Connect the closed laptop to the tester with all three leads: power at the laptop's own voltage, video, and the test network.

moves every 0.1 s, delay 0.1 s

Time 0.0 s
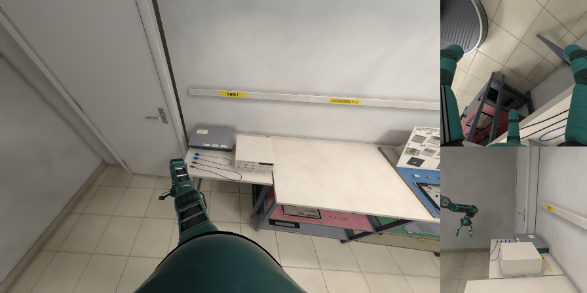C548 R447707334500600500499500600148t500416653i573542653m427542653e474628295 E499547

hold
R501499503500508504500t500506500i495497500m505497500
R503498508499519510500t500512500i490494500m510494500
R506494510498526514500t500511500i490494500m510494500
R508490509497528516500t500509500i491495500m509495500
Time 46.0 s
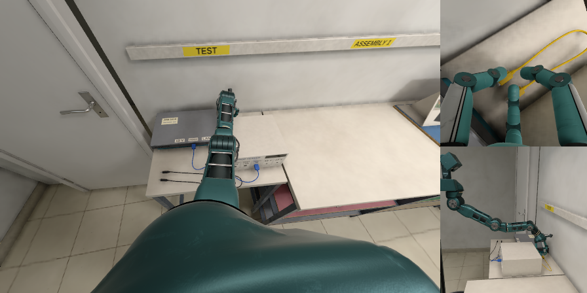C555 R516657411534591524560499420024t500480653i518510652m483510653e501604317 E483555

R500512500
R500510499
R500507499
R500507499
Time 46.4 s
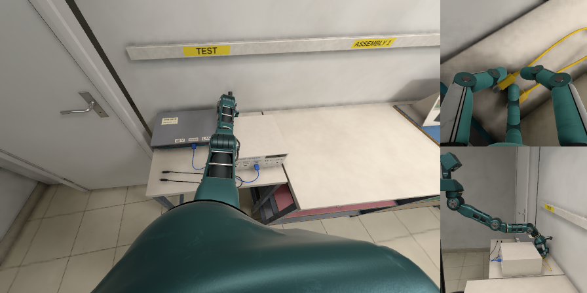C555 R516662412534591525560499420023t500480653i518510652m484509652e502603318 E483555

R500507500500500500500
Rm496502501
Rm495503502
Rm494504502
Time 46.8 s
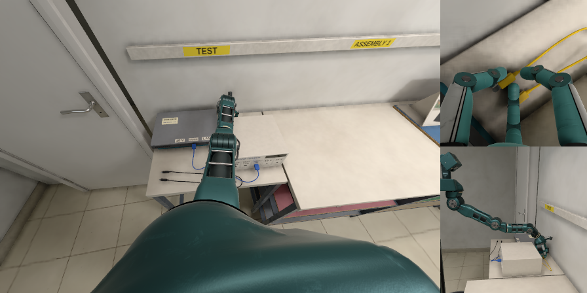C555 R516662412534591525559500420021t500480653i518510652m486508651e502603318 E483555

Rm493504502
Rm492504503
Rm492505503
hold
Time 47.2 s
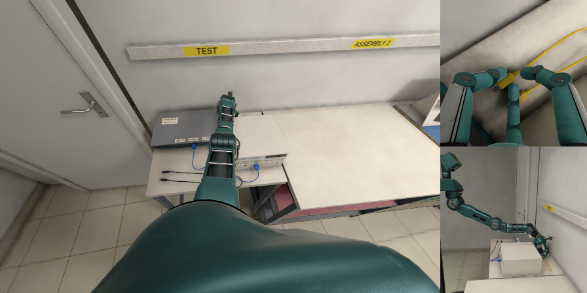C555 R516662412534591525559500420022t500480653i518510652m485509652e502602318 E483555

Rm492505503
Rm492505503
hold
Rm492505503
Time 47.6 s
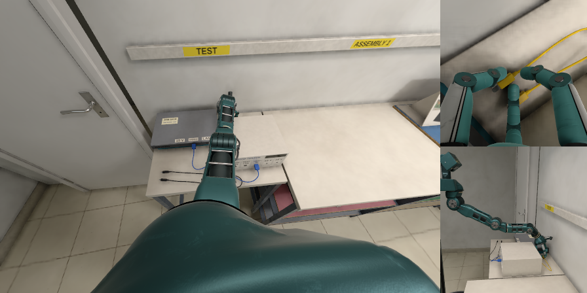C555 R516662412534591525559500420023t500480653i518510652m484509652e502602318 E483555

hold
Rm492505502
R500507499
R500506500
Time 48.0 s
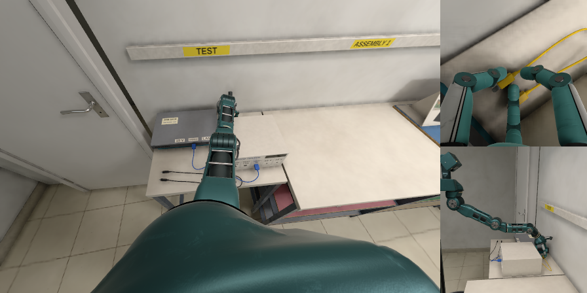C555 R516661412534591525559500420024t500480653i518510652m483510653e502602318 E483555

hold
R499507500
Rm493504502
hold
